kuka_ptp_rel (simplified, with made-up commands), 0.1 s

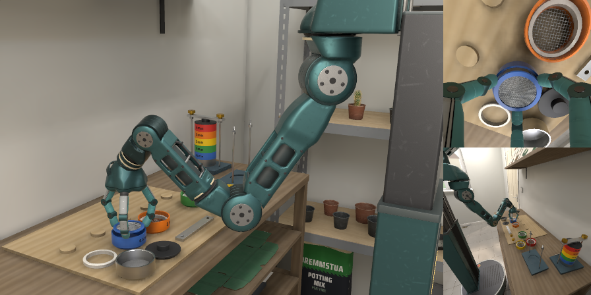R joints -29 25 113 -18 -101 -161, 480 179 56, 0 0 -100, -100 -1 0, 66, tips 0 -41 152, 36 21 152, -36 21 152. Torso joints 637. Base. Camera -184 979 509, 45 -86 -25, -88 -47 2

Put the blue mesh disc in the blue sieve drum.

GRIP(58.4)
SET_thumb({thumb_x 0.0, thumb_y -9.2, thumb_z 1.7})
SET_index({index_x 12.5, index_y 7.0, index_z 3.4})
SET_middle({middle_x -13.4, middle_y 7.2, middle_z 3.5})
